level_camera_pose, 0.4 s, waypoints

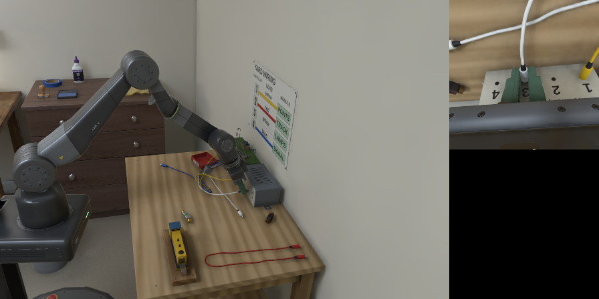R 102 776 1178, 38 92 11, -27 0 96, 11. Base. Camera 815, 2 46 89, 100 -4 0
R525694544538592511473500596011 B500500500

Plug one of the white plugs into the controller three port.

R528694545539591510473500596000
